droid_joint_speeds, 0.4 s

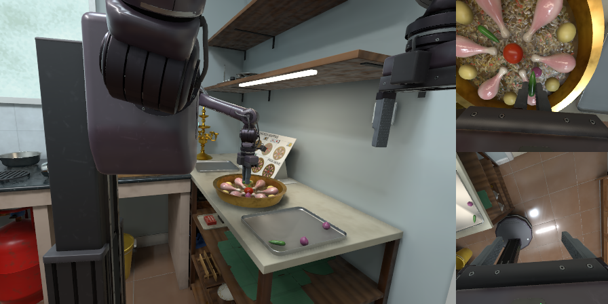R joints -13 139 28 113 -73 46 139, 420 -290 374, 0 0 -100, 0 -100 0, 110. L joints 107 83 -123 110 -74 -3 -47, 377 409 97, 0 -1 -100, 29 -96 0, 13. Torso joints 777. Base. Camera 120 -542 410, 17 97 -19, 99 -16 5

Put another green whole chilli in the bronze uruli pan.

[-0.01, 0.01, 0.00, -0.01, 0.00, 0.00, 0.00, 0.00, -0.25, 0.27, -0.13, -0.12, 0.34, -0.16, -0.58, 0.90, 0.000, 0.000, 0.000, 0.000]
